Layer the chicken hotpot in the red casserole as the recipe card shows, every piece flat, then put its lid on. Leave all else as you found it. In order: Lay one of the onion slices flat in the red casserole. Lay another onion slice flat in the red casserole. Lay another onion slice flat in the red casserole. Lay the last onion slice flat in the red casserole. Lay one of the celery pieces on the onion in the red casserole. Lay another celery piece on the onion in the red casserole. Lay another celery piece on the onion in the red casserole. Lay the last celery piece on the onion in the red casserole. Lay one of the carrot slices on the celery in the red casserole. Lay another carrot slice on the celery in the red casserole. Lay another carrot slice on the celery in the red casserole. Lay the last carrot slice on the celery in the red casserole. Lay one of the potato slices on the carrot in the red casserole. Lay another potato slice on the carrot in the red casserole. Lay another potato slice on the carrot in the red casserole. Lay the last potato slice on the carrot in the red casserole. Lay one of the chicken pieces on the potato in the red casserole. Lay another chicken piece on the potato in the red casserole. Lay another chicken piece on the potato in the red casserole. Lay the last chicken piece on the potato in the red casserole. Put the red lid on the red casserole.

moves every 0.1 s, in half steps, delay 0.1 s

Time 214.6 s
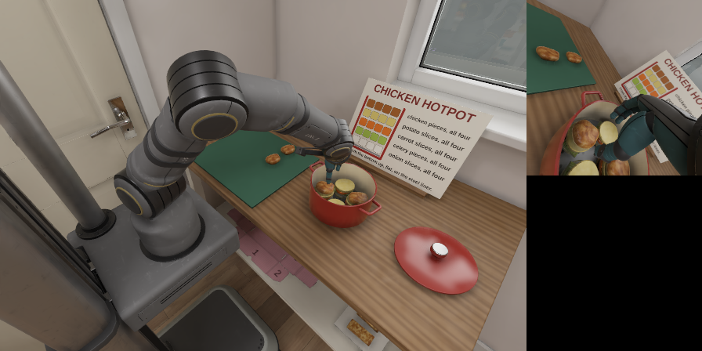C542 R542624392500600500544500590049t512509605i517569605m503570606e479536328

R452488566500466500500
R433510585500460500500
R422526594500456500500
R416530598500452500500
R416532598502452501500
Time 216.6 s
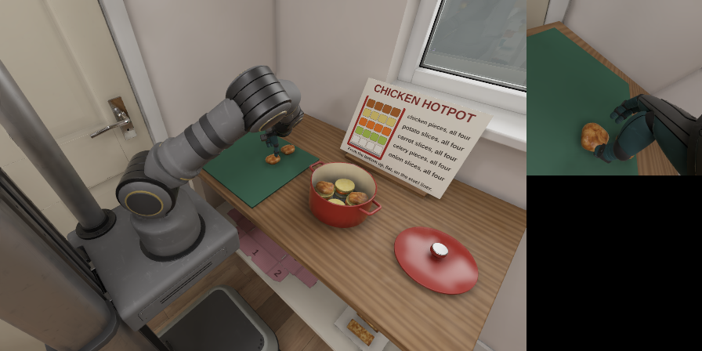C542 R501640441500600500466500594049t512508605i517569605m503570606e495550354

R503540499500470500500
R503542499500472500500
R501538498500482500500i500501500
R500532500
R500520500
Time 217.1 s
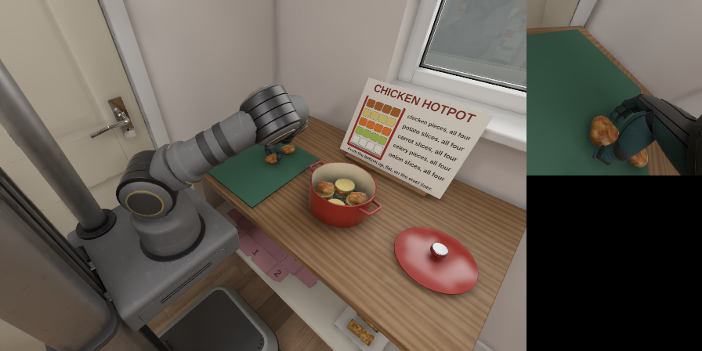C542 R501648441500600500450500587054t512506605i518572605m503572606e499559356

hold
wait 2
Rt501503500i500497500m500497500
Rt501508500i500492500m500491500
Rt500512500i500488500m500488500
Rt500512500i500489500m500492500
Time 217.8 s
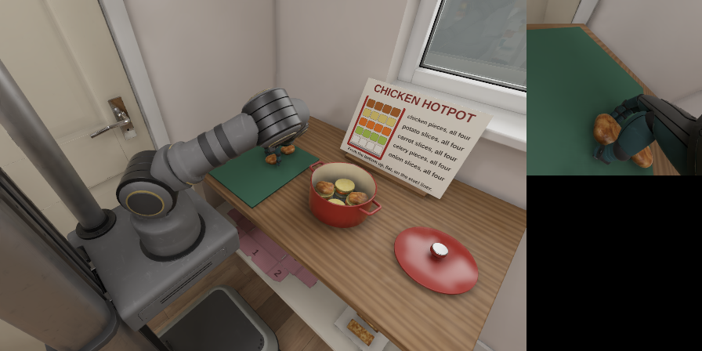C542 R501650441500600500450500587049t513508605i518570605m503569606e500560356

Rt500503500i500498500m500499500
Rt501506499i500498499m500500499
hold
Rt501508499i500495499m500496499
Rt500507499
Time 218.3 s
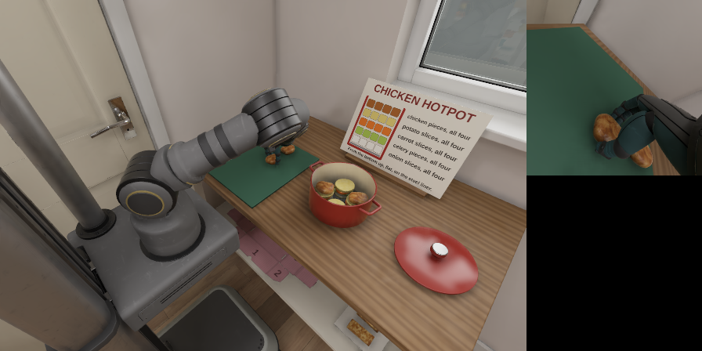C542 R501650441500600500450500587039t513513605i518565605m503564605e500560356

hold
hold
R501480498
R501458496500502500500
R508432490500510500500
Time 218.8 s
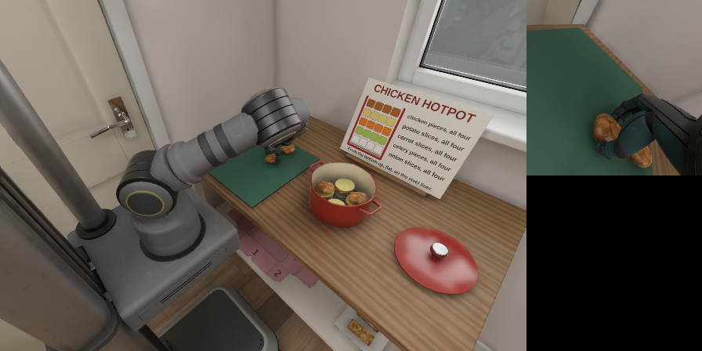C542 R501648441500600500450500587038t513513604i518564605m503563605e500560356

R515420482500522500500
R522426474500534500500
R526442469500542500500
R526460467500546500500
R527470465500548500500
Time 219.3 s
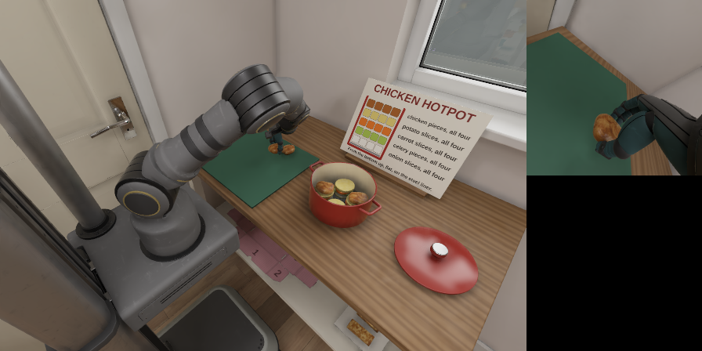C542 R505634436500600500469500595038t513513604i518564605m503563605e494548350

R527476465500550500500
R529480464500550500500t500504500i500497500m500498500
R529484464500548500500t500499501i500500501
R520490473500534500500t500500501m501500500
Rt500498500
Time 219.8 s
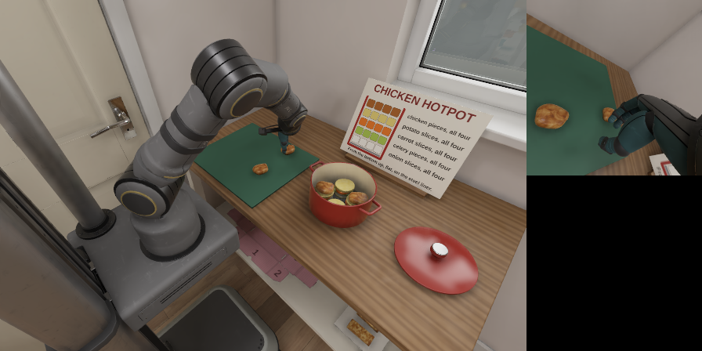C542 R511629429500600500504500600027t513520604i518560605m503559605e485538345

Ri500499500m500500501
Rm500499500
R497502501500498500500t500496500i500503500m500504500
R485508499500492500500t500490501i500510500m500510500
R470514500500484500500t500488501i500512500m500512500
R458520500500474500500t500491500
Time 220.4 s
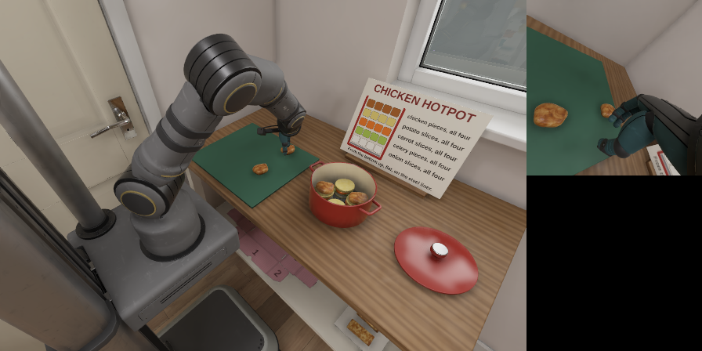C542 R511630428500600500508500600034t513516604i518563606m504563605e483536345

R449524500500464500500
R448526499500460500500
R446526498499458502500t500499500
R445528500499458502500
R445528500499462502500
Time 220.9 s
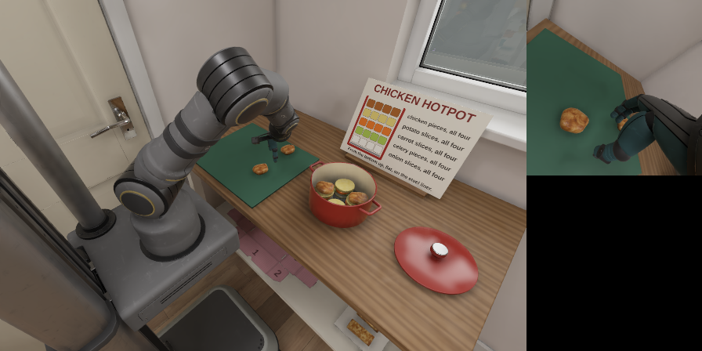C542 R500635428501600500483500599052t513507604i518572605m504572605e488541343

R449526500500474500500
R458520498
R475512500
hold
hold
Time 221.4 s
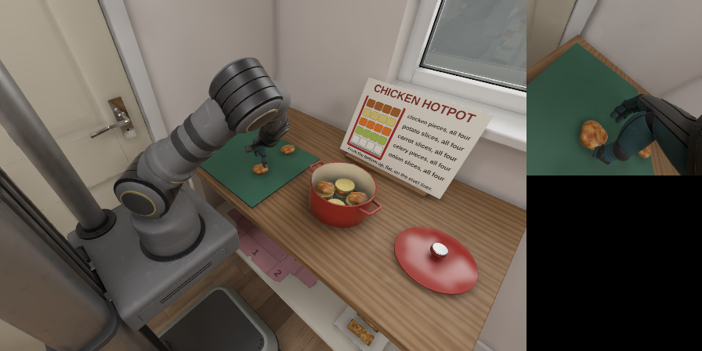C542 R490640428500600500466500594052t513507605i518572605m504572605e490544344

R500500500
hold
R500504500t500499500i500501500m500501500
R503518499500498500500
R503532499502496501500
R503542499
R500544500
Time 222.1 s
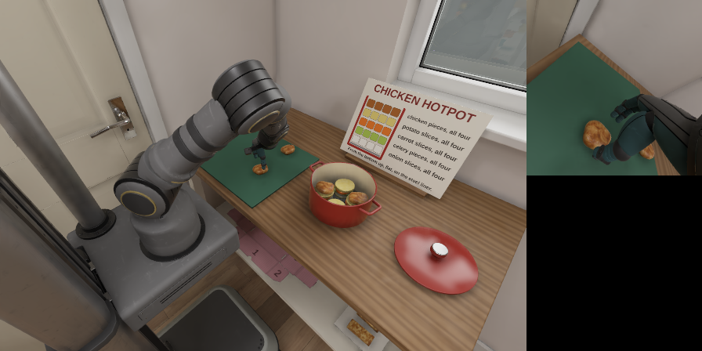C542 R490642428500600500465500594054t513506605i518572605m504572605e492545345

R500536500500498500500
R500526500
hold
R500506500
hold
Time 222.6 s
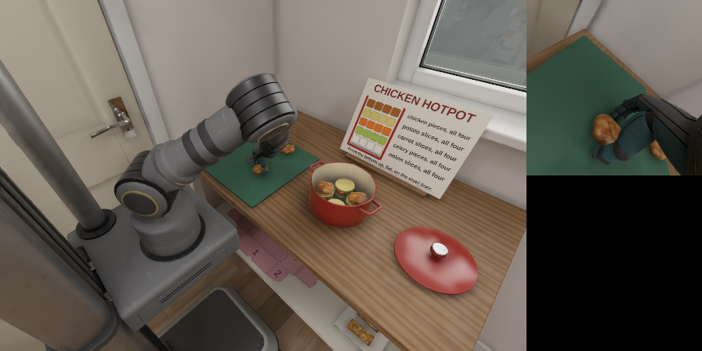C542 R490650428500600500464500593054t513506605i518572605m504572605e495550346

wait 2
Rt500504500i500497500m500496500
Rt500509500i500491500m500491500
Rt500512500i500489500m500488500
Rt500504500i500495500m500495500
Rt500504500m500500499
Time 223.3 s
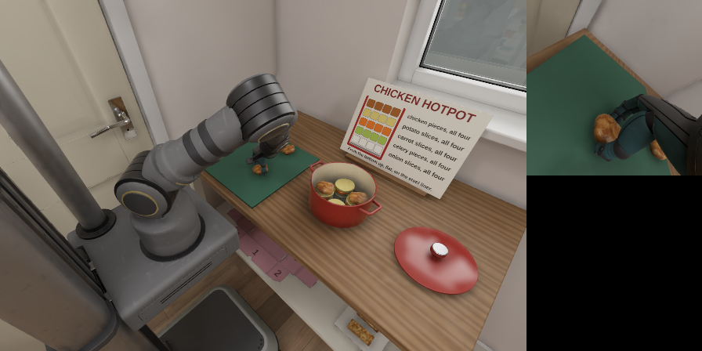C542 R490650428500600500464500593041t513512605i518566606m504565605e495550346

Rt500506499i500498499m500501499
hold
Rt501507499i500495499m500497500
hold
Rm500496500
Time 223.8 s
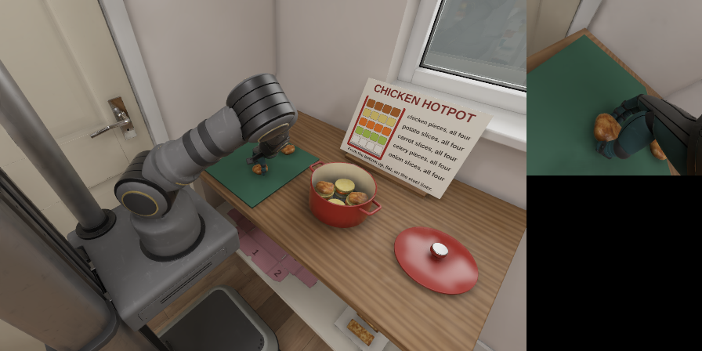C542 R490650428500600500464500593039t513514604i518566605m504565605e495550346

hold
hold
R500480500
R503458499499502502500
R511432491500510500500
